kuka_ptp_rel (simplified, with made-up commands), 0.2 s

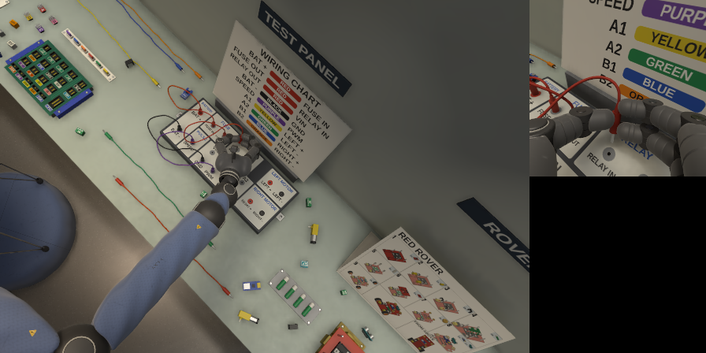R joints 73 61 -97 85 -7 15 160, 973 -380 95, 65 62 -44, 71 -70 7, 3, tips 0 -15 159, 15 10 160, -15 10 161. Torso joints 720. Base. Camera 619 -747 1277, 28 17 -94, 83 -53 15

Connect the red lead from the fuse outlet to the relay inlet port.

PTP_REL {A1 -1.46, A2 -0.73, A3 0.39, A4 -1.16, A5 1.45, A6 0.51, A7 -0.46}
GRIP(0.0)
